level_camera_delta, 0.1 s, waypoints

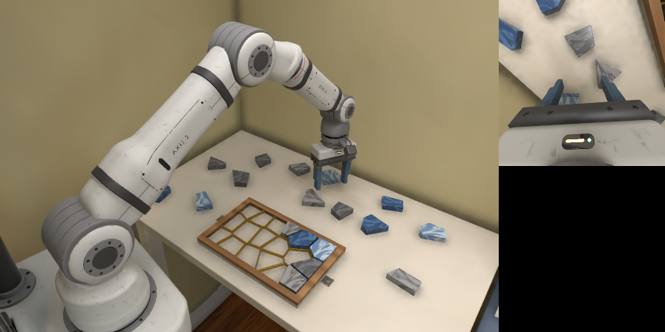R 209 673 880, 1 100 -6, -94 -1 -34, 73. Camera 729, -1 57 82, 100 3 0

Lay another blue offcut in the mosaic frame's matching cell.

R514507559499497499500
